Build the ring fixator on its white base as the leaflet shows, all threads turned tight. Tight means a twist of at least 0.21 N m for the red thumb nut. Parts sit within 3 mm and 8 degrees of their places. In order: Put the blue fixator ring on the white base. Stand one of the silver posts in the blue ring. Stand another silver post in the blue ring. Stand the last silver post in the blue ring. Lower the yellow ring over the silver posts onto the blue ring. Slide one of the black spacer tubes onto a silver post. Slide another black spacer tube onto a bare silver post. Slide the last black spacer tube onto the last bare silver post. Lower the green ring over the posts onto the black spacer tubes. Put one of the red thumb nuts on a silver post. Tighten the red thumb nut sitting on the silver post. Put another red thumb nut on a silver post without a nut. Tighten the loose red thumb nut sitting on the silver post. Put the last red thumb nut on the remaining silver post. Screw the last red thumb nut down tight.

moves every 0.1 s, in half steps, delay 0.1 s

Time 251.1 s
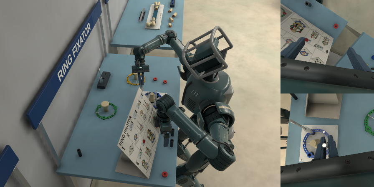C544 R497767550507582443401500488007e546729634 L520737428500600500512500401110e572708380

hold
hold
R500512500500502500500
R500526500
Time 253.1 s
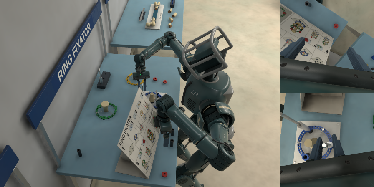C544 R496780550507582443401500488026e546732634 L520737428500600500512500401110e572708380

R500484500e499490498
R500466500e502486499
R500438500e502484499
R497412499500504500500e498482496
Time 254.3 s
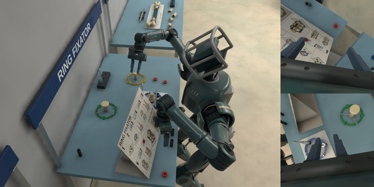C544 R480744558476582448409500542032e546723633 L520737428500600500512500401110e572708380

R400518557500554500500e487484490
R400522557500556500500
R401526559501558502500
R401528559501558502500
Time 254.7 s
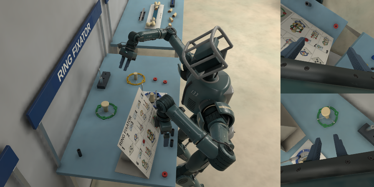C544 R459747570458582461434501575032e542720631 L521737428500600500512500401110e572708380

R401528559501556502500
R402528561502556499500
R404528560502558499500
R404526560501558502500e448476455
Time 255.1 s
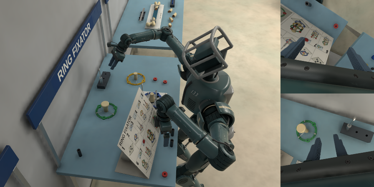C544 R438752582446582482470501595032e533717624 L520737428500600500512500401110e572708380

R408526559501556502500
R417522555501552502500
R437518542501538502500
R460514528501524502500
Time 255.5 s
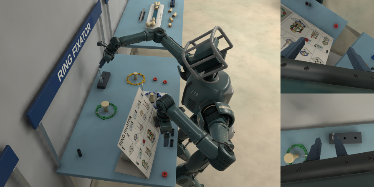C544 R419757594443582504508501600032e522714614 L520737428500600500512500401110e572708380

R481508512502512499500
hold
R500500500
R500500500501500502500
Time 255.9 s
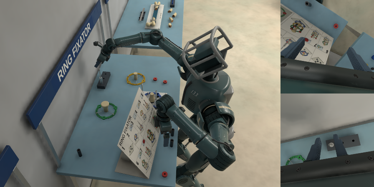C544 R416759596443582509516501599032e519714611 L520737428500600500512500401110e572708380

R500500500
hold
R500502500
R500512500
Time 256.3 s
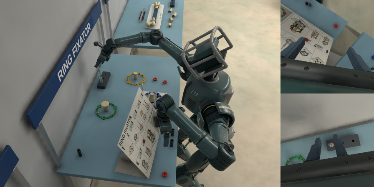C544 R416759596443582509516500599032e520714612 L520737428500600500512500401110e572708380

R500526500499500498500
R498548501
R498566501
R500574500
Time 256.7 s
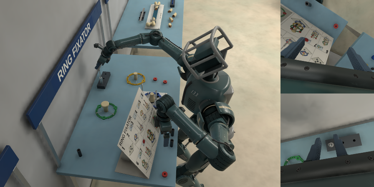C544 R415768596443582509516501599032e519718612 L520737428500600500512500401110e572708380

R500568500500500500486
R500550500e496530506
R500532500e498522505
Re501506502
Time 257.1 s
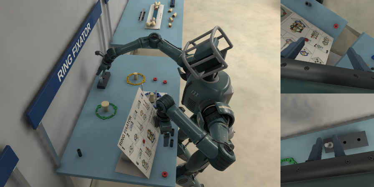C544 R415779596444582509516501599018e518723613 L520737428500600500512500401110e572708380

R500504500
hold
R500500500500500500482
hold
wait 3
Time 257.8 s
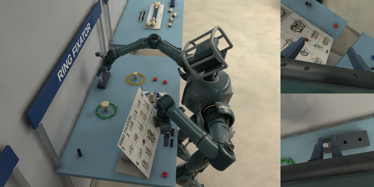C544 R416780596443582509516501599018e518723613 L520737428500600500512500401110e572708380

hold
hold
hold
hold
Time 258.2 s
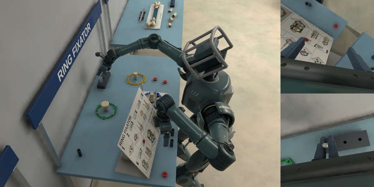C544 R416780596443582509516501599007e518723613 L520737428500600500512500401110e572708380

hold
R500484500
R502464499
R506440498
R513428495500494500500
R529436486500474500500
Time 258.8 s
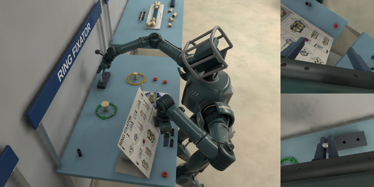C544 R417769596443582508514501599007e520720614 L520737428500600500512500401110e572708380

R547450478500450500500
R564468473500436500500
R574478469499432498500
R580490464499430498500
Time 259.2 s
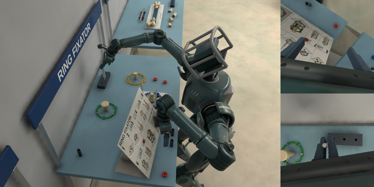C544 R427761591444582488479500598007e530721624 L520737428500600500512500401110e572708380

R582498463500428500500
R585504464500428500500
R586506466499428498500
R588508467499428498500e529516518
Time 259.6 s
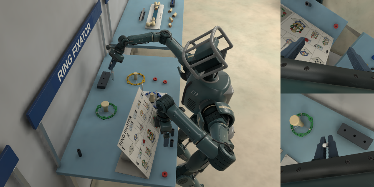C544 R445760584457582462434500575007e539727631 L520737428500600500512500401110e572708380

R589508469499428498500e525508513
R589508469500430500500
R590508471500428500500
R590508473499428498500
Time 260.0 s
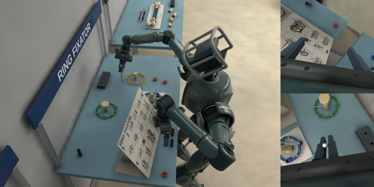C544 R464762577481582446405499532007e544729633 L520737428500600500512500401110e572708380

R590508473501428497500
R589508473501430497500
R589508475499430498500
R588506478500430500500
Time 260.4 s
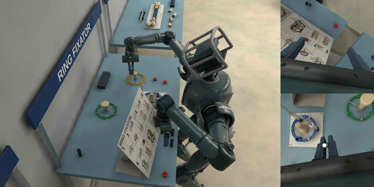C544 R485764571514582445403500474007e544730634 L520737428500600500512500401110e572708380

R589506480500430500500
R589506480499428498500e489492494
R585508481499430498500e489490494
R584506482500430500500e486490493
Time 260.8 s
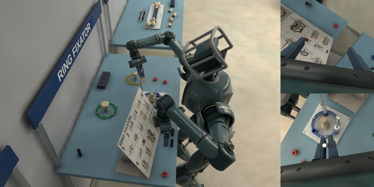C544 R504765567540582459429499430007e543730633 L520737428500600500512500401110e572708380

R584506484502432499500
R583506485502432499500
R574504486500436500500
R554502490499452498500
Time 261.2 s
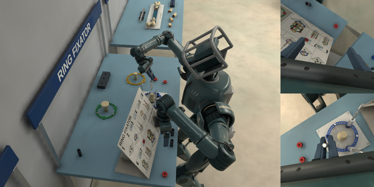C544 R519766564553582481466500406007e539728631 L520737428500600500512500401110e572708380

R534502494499470498500
R516502497500486500500
hold
hold
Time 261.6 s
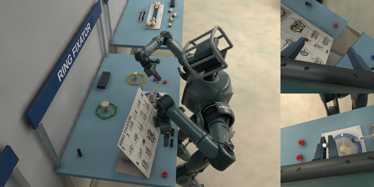C544 R526767563556582491485500401007e538728630 L520737428500600500512500401110e572708380

hold
R499512498
R499526498501502497500
R500534500
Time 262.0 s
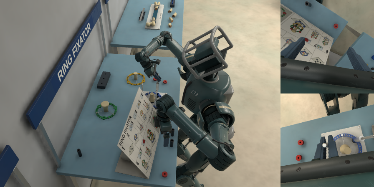C544 R526769563557582491485500401007e537729630 L521737428500600500512500401110e572708380

R500536500500500500500
R500536500e503500503
R500534500e500502500
R498526501
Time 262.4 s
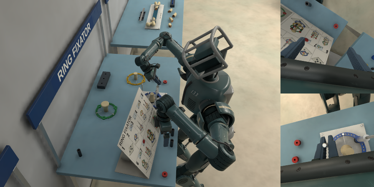C544 R526777563557582492485500401007e537730630 L521737428500600500512500401110e572708380

R500520500
R500512500
hold
hold
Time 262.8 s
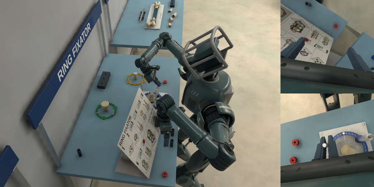C544 R526779563557582492485500401007e537730630 L521737428500600500512500401110e572708380

R500506500500500500519
hold
hold
hold
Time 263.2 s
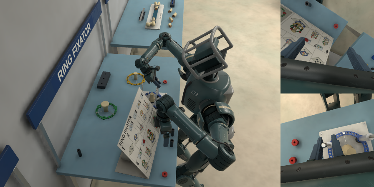C544 R526780563557582492485500401026e537731630 L520737428500600500512500401110e572708380

R500498500
R500484500
R498464501
R494436500501500502500
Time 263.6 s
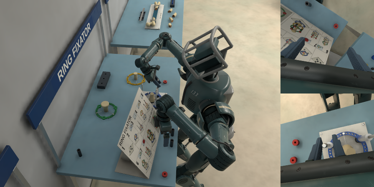C544 R526775563557582491485500401026e537730630 L520737428500600500512500401110e572708380

R486416502500500504500
R474424505501500508500
R460448508503502512520e491474489
R446480512504502514500e489482489
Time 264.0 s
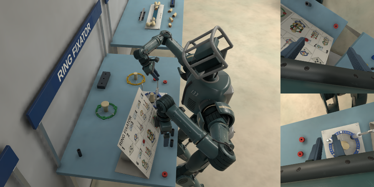C544 R520761564552585492484500401026e536725629 L521737428500600500512500401110e572708380

R433506517502500514500e487492490
R424526536503500518500
R421536555503500523500
R425540575504500524500
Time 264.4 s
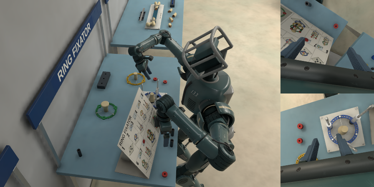C544 R505765571540591493484500401046e535725628 L520737428500600500512500401110e572708380

R433540587505500526500
R440536595505502526500
R446534599505502526500
R450538602505500526500
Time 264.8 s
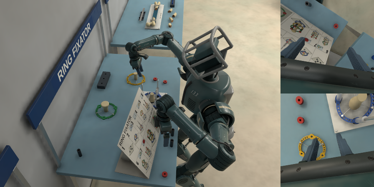C544 R492773591523597496483499402046e542730633 L520737428500600500512500401110e572708380

R454542602505500526500
R462548594506500524500
R471552582505500522500
R485546556503500518500
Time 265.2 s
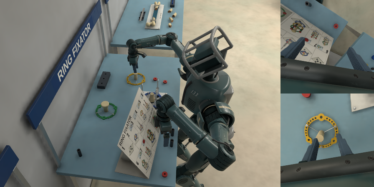C544 R483783610506600498483499401046e550735636 L520737428500600500512500401110e572708380

R496536532503500512500
R500520511
hold
R500500500501500502500
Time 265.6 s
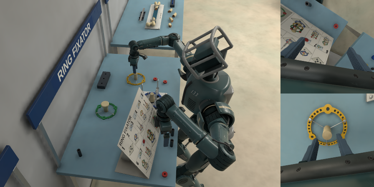C544 R483788614501600499483500401046e554737637 L520737428500600500512500401110e572708380

hold
hold
R499512498
R500526500
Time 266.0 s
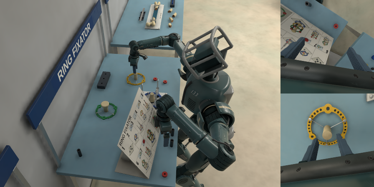C544 R483789614500600500483500401046e554737638 L520737428500600500512500401110e572708380

R500542500
R500550500500502500491
R500544500
R500528500
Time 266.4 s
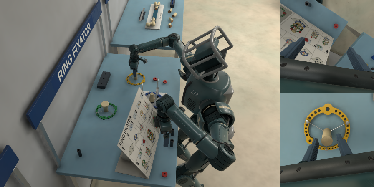C544 R483798614500600500482500402037e554738638 L520737428500600500512500401110e572708380

R500512500
R500504500
hold
R500500500500500500463
hold
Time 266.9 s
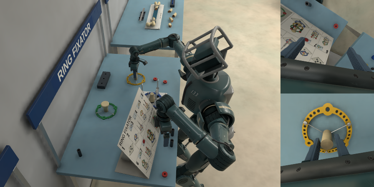C544 R483799614500600500482500402037e554738638 L520737428500600500512500401110e572708380

hold
hold
hold
hold
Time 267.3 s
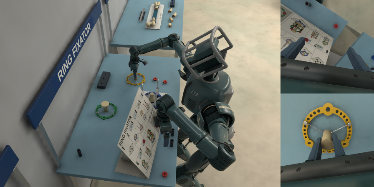C544 R483799614500600500482500402027e554738638 L520737428500600500512500401110e572708380

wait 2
R500484500
R501464497
R504436490500504500500
R507414482500508500500
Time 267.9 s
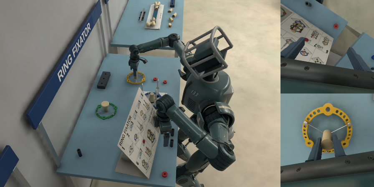C544 R483792613500600500481500402027e554737638 L520737428500600500512500401110e572708380

R511402469500514500500
R516402456500522500500e489478494
R522408445500526500500e486476493
R527416434500526500500e479476491
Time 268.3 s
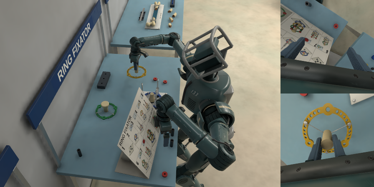C544 R486772605499600500467500406027e553734637 L520737428500600500512500401110e572708380

R528424427499524498500e473472488
R530428422499524498500
R533432419500526500500
R534436416500526500500
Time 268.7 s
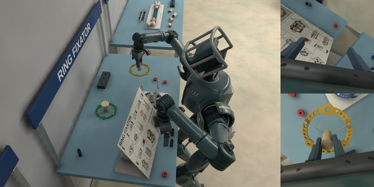C544 R493756589500600500450500413027e547727634 L520737428500600500512500401110e572708380

R535442414499526498500
R538446410499526498500
R544454410500526500500
R546462409498526501500e472450469
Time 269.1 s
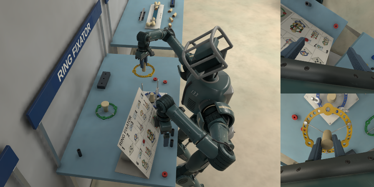C544 R503744568500600501433501426027e539718628 L520737428500600500512500401110e572708380

R544478414498524501500e475452467
R541496422497520499500e476462469
R533520438497518499500
R521536457498516501500
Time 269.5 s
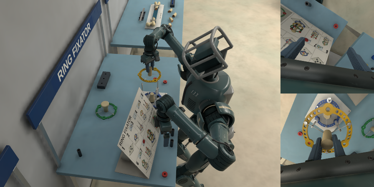C544 R510743554500600500424500435027e534710622 L520737428500600500512500401110e572708380

R511542476500512500500
R504536490499508498500
R501522497499506498500
hold
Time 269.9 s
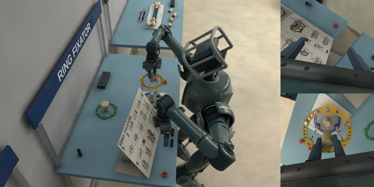C544 R512751551501600500419501441027e532712621 L520737428500600500512500401110e572708380

hold
hold
R501512502500498500500
R502524504499498503500
R501528502
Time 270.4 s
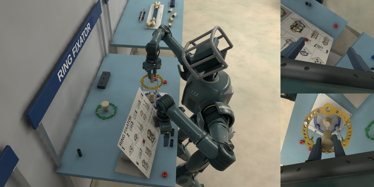C544 R512753551500600500420500440027e532713622 L520737428500600500512500401110e572708380

R500528500
R500538500
R500548500e500514504
R500558500e500514504
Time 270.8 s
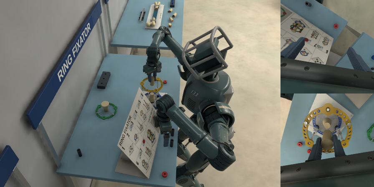C544 R512760551500600500420500441027e532716623 L520737428500600500512500401110e572708380

R500564500
R500564500
R500556500
R500540500
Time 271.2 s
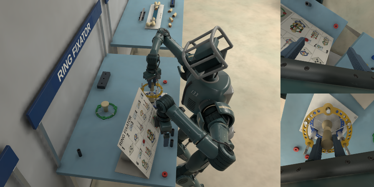C544 R512775551500600500420500440027e531721624 L520737428500600500512500401110e572708380

R500524500
R500510500
hold
hold
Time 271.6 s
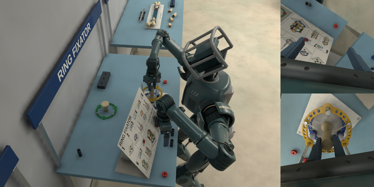C544 R512777551500600500420500441027e531722624 L521737428500600500512500401110e572708380

R500504500500498500515
hold
R500504500500500500500
hold
hold
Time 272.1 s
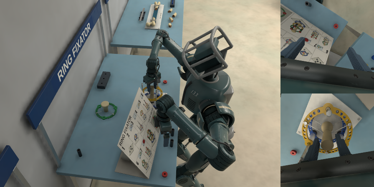C544 R512778551500600500420500440042e530722624 L521737428500600500512500401110e572708380

hold
R500492500
R500478500
R498454501
R494430502
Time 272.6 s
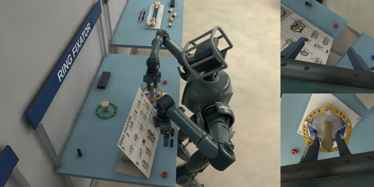C544 R512773551500600500420500440042e531720624 L520737428500600500512500401110e572708380

R487416505e508468494
R476416510e508468494
R461432516
R447452523
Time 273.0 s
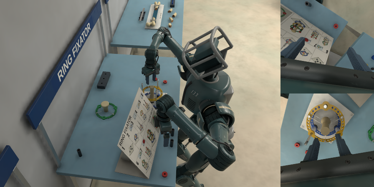C544 R508758553500600500420500440042e532715623 L521737428500600500512500401110e572708380

R431472531
R418492537
R412512539
R409524541e484508492
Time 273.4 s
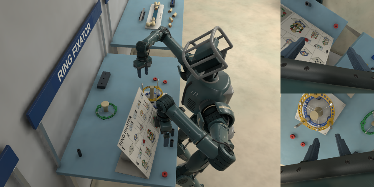C544 R493753559500600499420500440042e530716622 L521737428500600500512500401110e572708380

R408530539e482506488
R412532537
R426528531
R448518522
